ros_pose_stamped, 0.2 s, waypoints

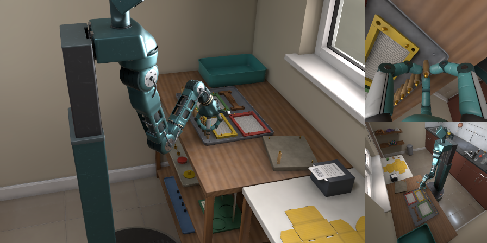R 409 197 44, 0 0 -100, -98 -19 0, 19, tips 0 -17 137, 15 9 137, -15 9 137. Base. Camera -130 -1299 1056, 23 82 -52, 96 -27 0
pose: {position: {x: 0.4088, y: 0.1975, z: 0.0437}, orientation: {x: 0.771, y: -0.637, z: 0.001, w: 0.001}}
gripper: {position: 0.0186}
thumb: {thumb_x: 0.0000, thumb_y: -0.0175, thumb_z: 0.1368}
index: {index_x: 0.0152, index_y: 0.0088, index_z: 0.1368}
middle: {middle_x: -0.0155, middle_y: 0.0089, middle_z: 0.1367}
base: {forward: 0.0000, left: 0.0000, turn_left: 0.000}

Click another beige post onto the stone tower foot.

pose: {position: {x: 0.4088, y: 0.1975, z: 0.0346}, orientation: {x: 0.770, y: -0.638, z: 0.001, w: 0.001}}
gripper: {position: 0.0095}
thumb: {thumb_x: 0.0000, thumb_y: -0.0135, thumb_z: 0.1368}
index: {index_x: 0.0102, index_y: 0.0058, index_z: 0.1368}
middle: {middle_x: -0.0105, middle_y: 0.0059, middle_z: 0.1366}
base: {forward: -0.0001, left: 0.0000, turn_left: 0.000}
